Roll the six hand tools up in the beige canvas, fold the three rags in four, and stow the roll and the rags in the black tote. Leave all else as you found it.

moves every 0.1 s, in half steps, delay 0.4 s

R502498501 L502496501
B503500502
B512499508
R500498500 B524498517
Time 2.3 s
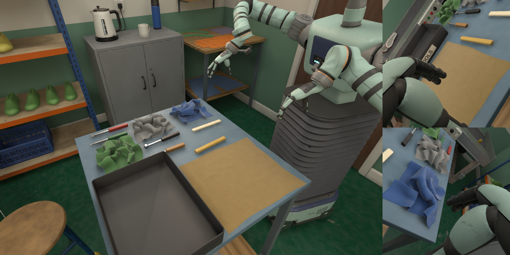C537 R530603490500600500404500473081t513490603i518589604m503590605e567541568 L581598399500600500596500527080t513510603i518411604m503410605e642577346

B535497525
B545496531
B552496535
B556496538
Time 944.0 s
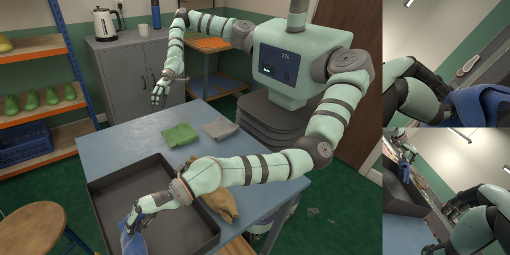C537 R464607431480581445473441424050t513508605i518570605m504571605e487549536 L464615309447578467566562542001t506471604i518460605m504456607e575595350

L517522511501500498500
L520520510502500497500
L518518509503500495500
L515514510505500492500
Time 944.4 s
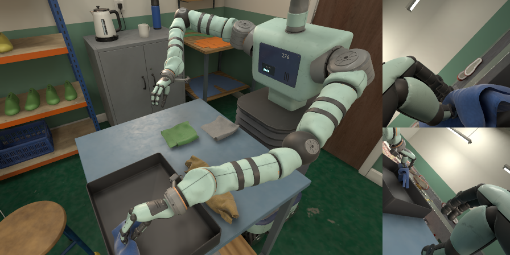C537 R464607431480581445473441424050t513508605i518570605m504571605e487549536 L461620308444575465564566540001t506471604i518460605m504456607e570596355

L514512508506500490500
L513510506506500490500
L513510506507500488500
L512508507507500488500
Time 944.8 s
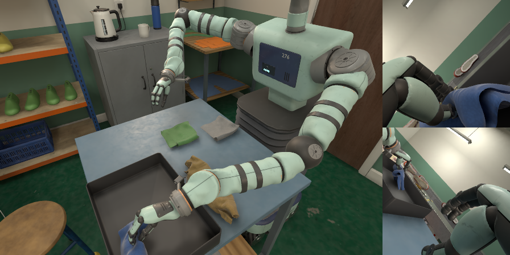C537 R464607431480581445473441424050t513508605i518570605m504571605e487549536 L464626310447578467566563541001t506471604i518460605m504456607e573600355

L510508506506500490500
L508508505506500490500
L508506505506500490500
L507506504506500490500e492482495
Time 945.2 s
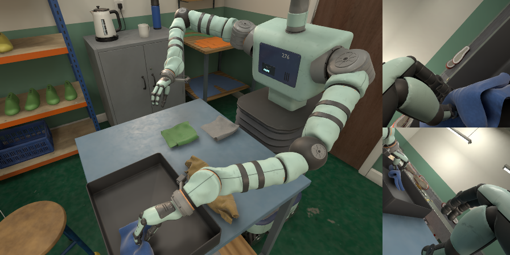C537 R464607431480581445473441424050t513508605i518570605m504571605e487549536 L466629311454584471571554544001t506471604i518460605m504456607e575599353

L507508504506500490500
L506508501505500492500
L506506501505500492500
L507508504506500490500
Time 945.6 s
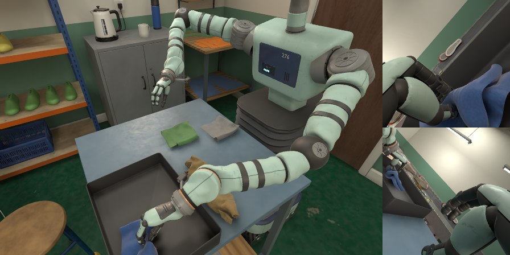C537 R464607431480581445473441424050t513508605i518570605m504571605e487549536 L468632312461588475575547547001t506471604i518460605m504456607e575597352

L507508504506500490500
L505506503505500492500
L505506503504500493500
hold
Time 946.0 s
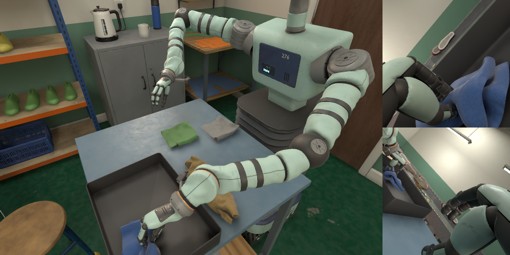C537 R464607431480581445473441424050t513508605i518570605m504571605e487549536 L469634313467592479578539549001t506472604i518460605m504456607e574595351

L504500500
hold
hold
L504500500502500497500
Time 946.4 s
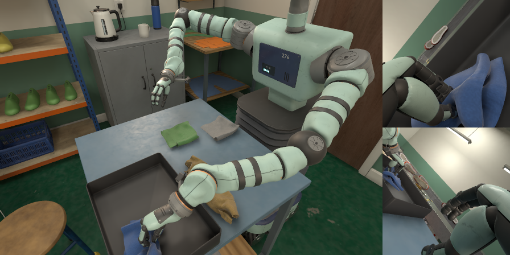C537 R464607431480581445473441424050t513508605i518570605m504571605e487549536 L469636313472594482580533550001t506471604i518460605m504456607e572593352

L504502500505498496500
L503502502505498496500
L504502500503498495500
L504502500503498495500
L504504500503498495500
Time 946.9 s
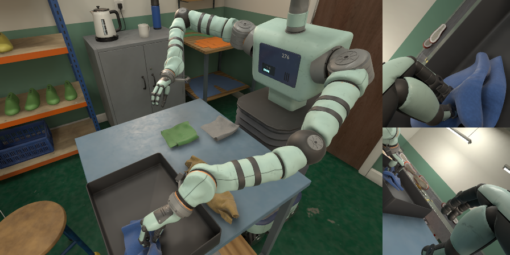C537 R464607431480581445473441424050t513508605i518570605m504571605e487549536 L470636313474595483581531551001t506471604i518460605m504456607e571592352

L504504500503498495500
L504504500503498495500
L504506500506498494500
L506506501506498494500
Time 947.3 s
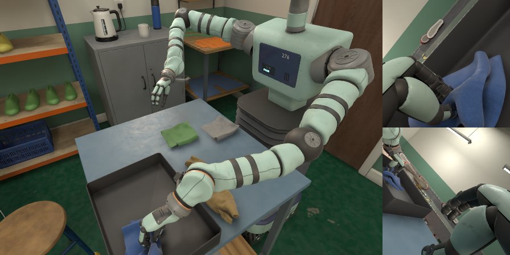C537 R464607431480581445473441424050t513508605i518570605m504571605e487549536 L470637313478596485581527552001t506471604i518460605m504456607e569591353

L506506501503498495500
L504508500503498495500
L504508500504498493500
L506508501504498493500
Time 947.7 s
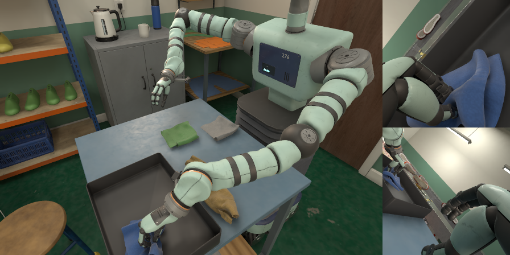C537 R464607431480581445473441424050t513508605i518570605m504571605e487549536 L470637314482598488581522554001t506472604i518460605m504456606e567589354

L506510501504498493500
L506510501505498496500
L506508501504498498500
hold
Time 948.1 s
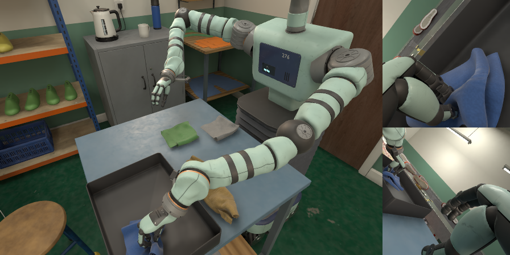C537 R464607431480581445473441424050t513508605i518570605m504571605e487549536 L470637314486598490581517555001t506472604i518460605m504456606e564587356

hold
L506504501t509471488m501513494
L508500503t508481493i499506497m500505497
L510500504501500498500t507500499i500486502m500489500
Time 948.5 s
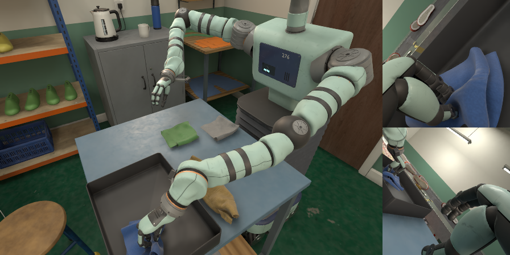C537 R464607431480581445473441424050t513508605i518570605m504571605e487549536 L470637314488599492581514557001t506472604i518460605m504456606e562585358

L511502502502500497500t507515500i500476501m500477500
L511500505504500498500t506519500i499478500m501479499
L510496506504500498500t503519500i499480498m501482498
L511496505502500497500t502514500i500490499m501494499
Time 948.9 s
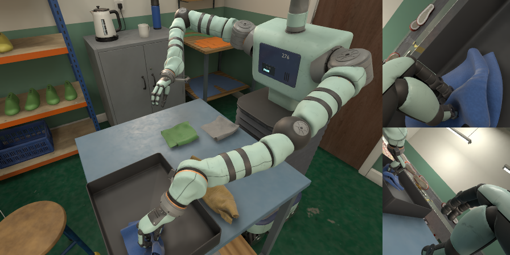C537 R464607431480581445473441424050t513508605i518570605m504571605e487549536 L470637314489599492581514557002t506472604i518459605m503456606e562586357

L510496506502500497500t501510500i500497500m500499501
L510498506502500497500m500502501
L510498506502500497500t499499500m500499500
L510498506502500497500t499485499i500506499m500502499
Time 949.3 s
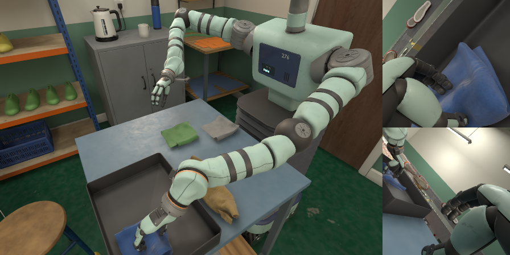C537 R464607431480581445473441424050t513508605i518570605m504571605e487549536 L471637314492599494582510557043t514488604i517433605m504431604e563586356

L510496506502500497500t500475497i500512499m500505499
L510496506504500498500t501471494i500516497m500508498
L511496505504500498500t501483496i500510498m500507499
L510496504502500497500t500496500i500504500m500505500
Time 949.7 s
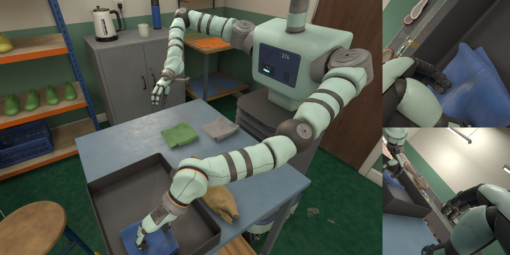C537 R464607431480581445473441424050t513508605i518570605m504571605e487549536 L473638316495600496582506557045t513490604i517434605m504432605e564586356

L508496505502500497500t499504503i500500501m500503501
Lt499505503i500499501
L506498501501500498500m500502501
Lt500503501
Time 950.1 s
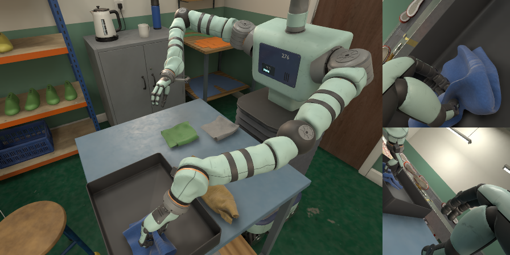C537 R464607431480581445473441424050t513508605i518570605m504571605e487549536 L474638316497600498582504557011t514467600i518446603m504440604e565587355

Lm500502500
Lt500502501
Lt500502501i500499501
hold
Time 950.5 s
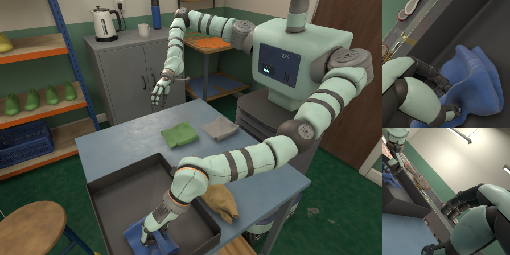C537 R464607431480581445473441424050t513508605i518570605m504571605e487549536 L474637317499600499582502557015t513472603i518446604m504442605e564586355

hold
hold
hold
L505498503
L508496503
L508496503
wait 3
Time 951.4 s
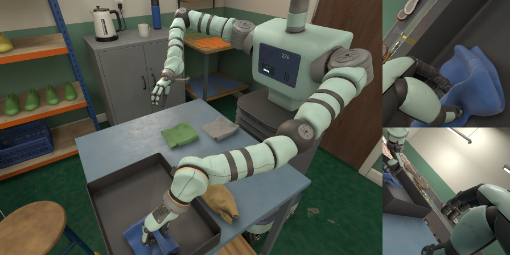C537 R464607431480581445473441424050t513508605i518570605m504571605e487549536 L475638317499600499582502557018t513474604i517445605m504443605e564586355

Lt500504500i500497500m500498500
Lt500511500i500491500m500492500
Lt500515500i500487500m500488500
Lt500512500i500488500
Li500491500
Li500494500
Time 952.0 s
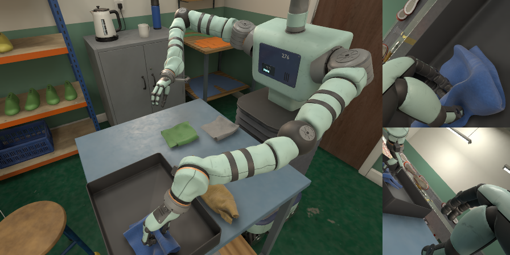C537 R464607431480581445473441424050t513508605i518570605m504571605e487549536 L475637317499600499582502557021t513477604i518443605m504442605e565587355

hold
Lt500501500
L504496500i500501500
L503494499i500503500
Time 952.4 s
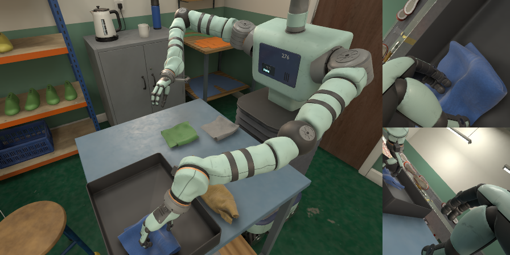C537 R464607431480581445473441424050t513508605i518570605m504571605e487549536 L475638317499600499582502557047t513490604i518430605m504431605e565587355

hold
hold
L502496501
hold
hold
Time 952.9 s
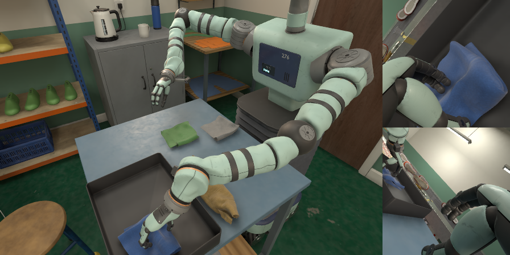C537 R464607431480581445473441424050t513508605i518570605m504571605e487549536 L475637317499600499582502557048t513491604i518429605m504431605e565586355

L503496502
hold
L502496501
hold
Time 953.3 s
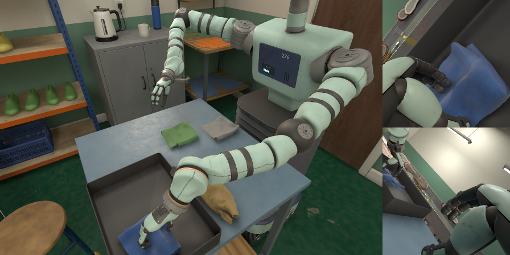C537 R464607431480581445473441424050t513508605i518570605m504571605e487549536 L474637316499600499582502557048t513491604i518430605m504431605e564586356

hold
hold
hold
hold
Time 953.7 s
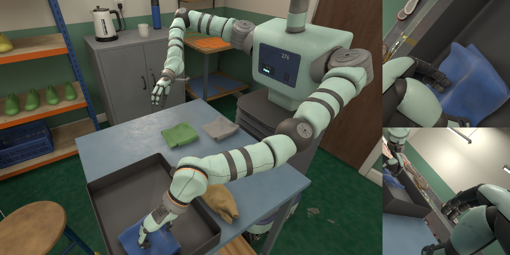C537 R464607431480581445473441424050t513508605i518570605m504571605e487549536 L474637316499600499582502557048t513491604i518430605m504431605e563585356

L506498501501498498500
L504498500503498495500
hold
hold
L507498504
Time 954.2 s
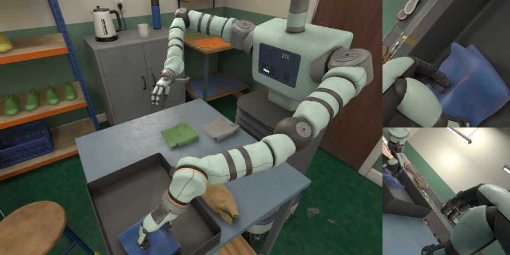C537 R464607431480581445473441424050t513508605i518570605m504571605e487549536 L474637316499600499582501557048t513491604i518430605m504431605e563585356

hold
Lm500499501
hold
Lt500503500i500497500m500497501
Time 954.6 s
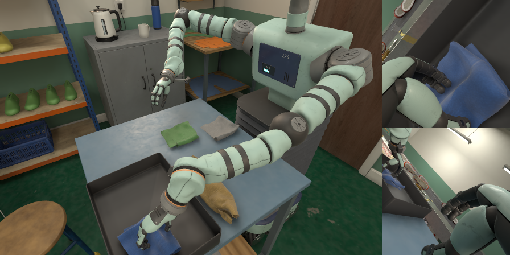C537 R464607431480581445473441424050t513508605i518570605m504571605e487549536 L474637316501600501582499558047t513491604i518431605m504431605e560583358

Lt500508500i500491500m500491500
Li501490500m500490500
Lm500491499
Li500496499
L504496500
hold
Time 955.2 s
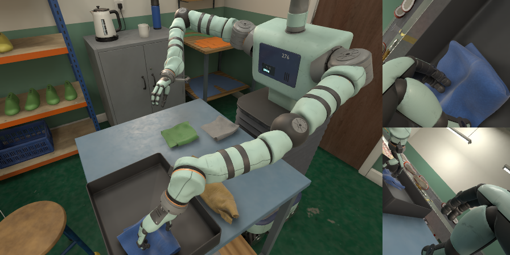C537 R464607431480581445473441424050t513508605i518570605m504571605e487549536 L474637316501600500582499558054t513494605i518427605m504427606e561583358

L503496502i500502500m499500500
Li500503501m499501501
L504496500i500503501m500502501
hold
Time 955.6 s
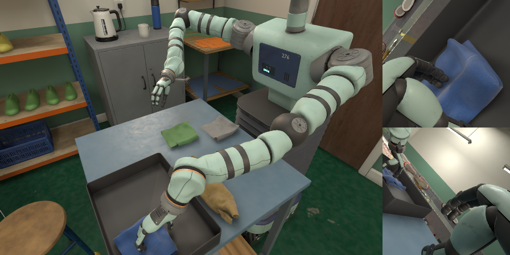C537 R464607431480581445473441424050t513508605i518570605m504571605e487549536 L474637316501600500582499558067t513499604i518419605m504419605e560583358

L503496502i500502500m500502500
L503498502
Lm500501500
Lm500501500
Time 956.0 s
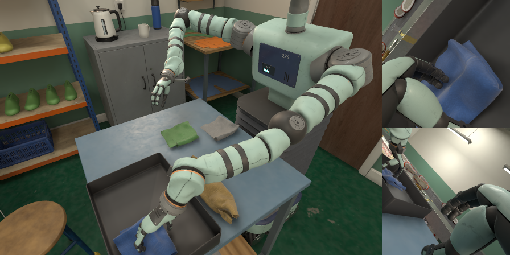C537 R464607431480581445473441424050t513508605i518570605m504571605e487549536 L473637316501600500582499558065t513499604i518422605m503421605e559582360

hold
hold
R502496501 L508488503
L510476504499502502500
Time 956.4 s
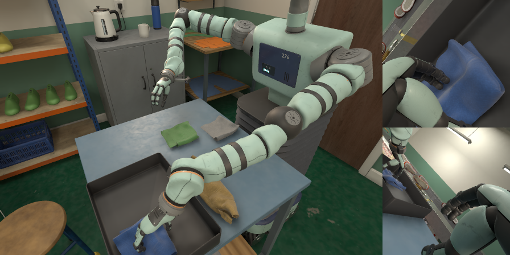C537 R464607431480581445473441424050t513508605i518570605m504571605e487549536 L473637316501600500582499558063t513499604i518423605m503422605e557580362

R501494503 L510464506
R501492506 L514454508500502504500
R499492509 L515440510499502506500
R499492509 L514438511496502507500
L509460508e515492483
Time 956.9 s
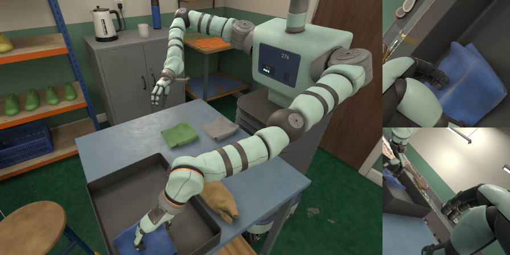C537 R464607431480581445473441424050t513508605i518570605m504571605e487549537 L473635316501600500582500557063t513499604i518423605m503423605e560582359

L505486503
R500498500
hold
hold
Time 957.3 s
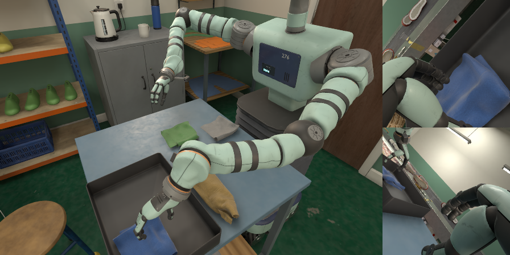C537 R463606433480581445473441424050t513508605i518570605m504571605e488549538 L475624318497600498583504556063t513499604i518423605m503423605e568584351

hold
R504496500
R504496500
hold
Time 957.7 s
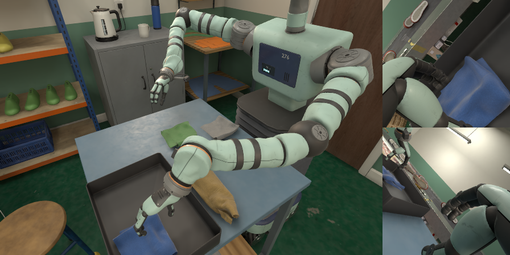C537 R463606433480581445473441424050t513508605i518570605m504571605e488549539 L475623318496600498583504556063t513499604i518423605m503423605e568583350

hold
R499494509500502500500 L507474519496506507500t500495500i500505500m500505500
R496492521500504500500 L513452539494512513500
R496490528503506499500 L518450554492516516500t500495500i500505500m500505500
R493490533503506499500 L519456564493518519500t500495500i500505500m500505500
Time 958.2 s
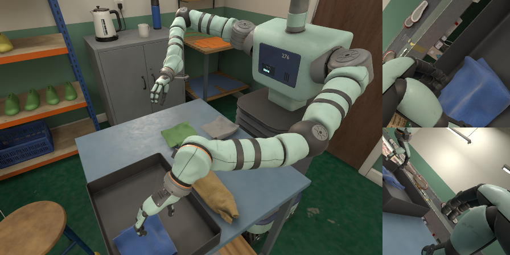C537 R463606433480581445473441424050t513508605i518570605m504571605e488549539 L475623318496600498583504556063t513499604i518423605m503423605e568583350

R492492535503506499500 L517460567493520519500t500495500m500505500
R492492535503508499500 L515462566493520519500t500499500i500501500m500501500
R492490532501508498500 L515464566493520519500t500492500i500505500m500502500
R492492532501506498500 L517466567494522517500t500498500i500501500m500501500
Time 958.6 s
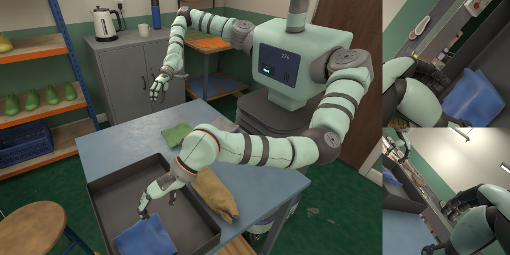C537 R462605438478581446470442424050t513508605i518570605m504571605e491547543 L477614327486599493587516547053t513494604i518429605m503428605e578587344

R494494529503506499500 L515474566494524513500t500493500i500505500m500503500
R494492525502506501500 L514486565496528510500t500502500i500499500m501500500
R493494522500504500500 L513498562499530506500m500499500
R494496520501504498500 L512506560499532502500m500499500
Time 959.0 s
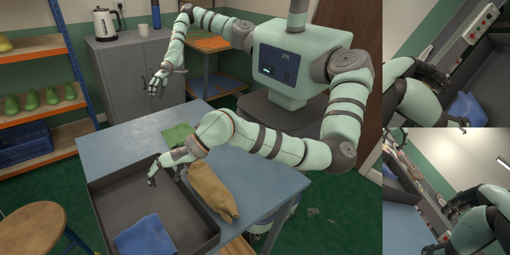C537 R460604445476582448465443425050t513508605i518570605m504571605e495546549 L479607341471595490589531533043t513488605i518433605m503432605e585591342

R496496518503504499500 L512510560501534498500
R495494516502504501500 L512512560501532498500
R495494516500504500500 L512510560501532498500
R496494518501504498500 L512512560501534498500
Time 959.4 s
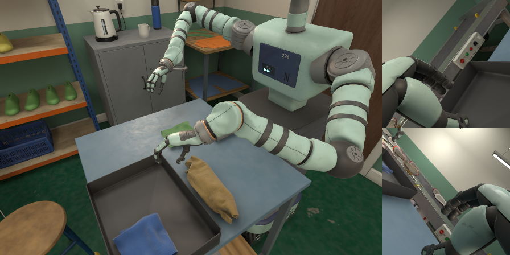C537 R458603451475583450463444426050t513508605i518570605m504571605e498545551 L481605354463593494592537515042t513488605i518434605m504433605e588593341

R496494518 L512510560500534500500
R497496517502504501500 L511510559500532500500
R495496516502504501500 L511510559501532498500
R495494516501504498500 L512510560501534498500
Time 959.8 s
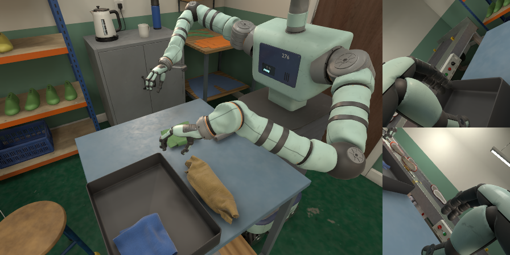C537 R456603455474584452460445427050t513508605i518570605m504571605e500544554 L484608369464593504593536489044t513489605i518433605m503432605e589593341

R497494517501504498500 L512512560501534498500
R497496517502504501500 L511512559499532497500
R495496516502504501500 L509514557496530495500
R497496512 L507518556494530494500
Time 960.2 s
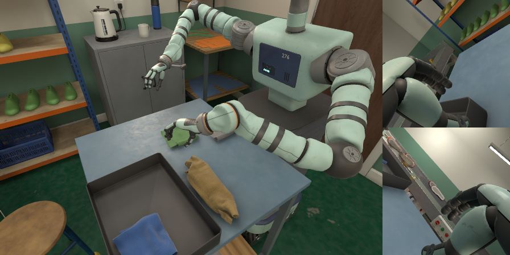C537 R455602458473584453458446427050t513508605i518570605m504571605e502543555 L486611381466594511588535469044t513489605i518433605m503432605e587594342

R499496509500502500500 L504522554490528489500
R499496506 L501526555488526485500
R500496504500502500500 L499528554485524486500
R500496504500504500500 L499528551485522486500
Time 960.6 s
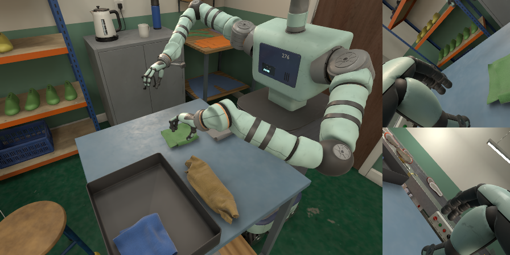C537 R453602462472585455456447428050t513508605i518570605m504571605e504543557 L488614394472594518579533448044t513489605i518433605m503432605e583594344

R500496504 L500528549485522486500
R502496504500502500500 L501526548485522486500
R502496504 L501522540487518490500
R501496503 L501516532491514492500
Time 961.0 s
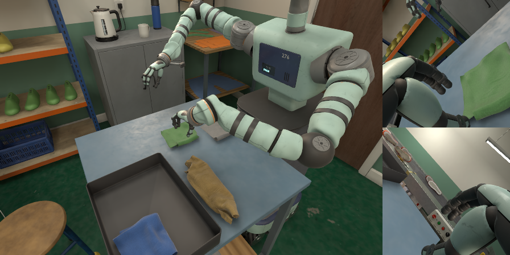C537 R452602464471585455455447429050t513508605i518570605m504571605e505543558 L488621406485598513569520430044t513489605i518433605m503432605e573592350

L502510523493510493500
R503496499500502500500 L502506515495508497500
hold
L502498501500500500500
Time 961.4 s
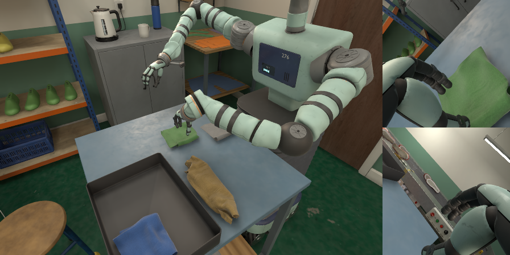C537 R452602465471585456453447430050t513508605i518570605m504571605e505542558 L488628416496600504558505419044t513489605i518433605m503432605e564590358

hold
hold
hold
hold
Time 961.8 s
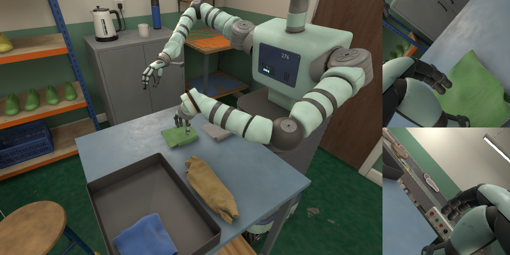C537 R451602465470585456452447430050t513508605i518570605m504571605e505542558 L488630420500600500553500415044t513489605i518433605m503432605e561589361

hold
L502496497
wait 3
L502506501
L502514501
L502518501
